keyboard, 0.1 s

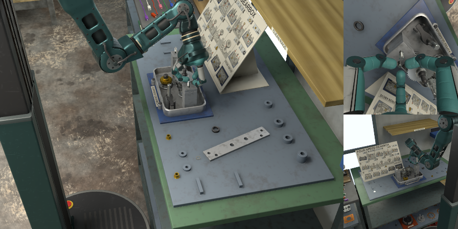R 59 950 1231, -1 100 1, -50 -1 87, 18, tips 0 -17 136, 15 9 137, -15 9 137. Base. Camera 1941, -1 66 75, 100 1 0

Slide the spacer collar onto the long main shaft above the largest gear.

> d2 r6 s2 z25 thumb 0 -3 0 index 3 2 0 middle -3 2 0
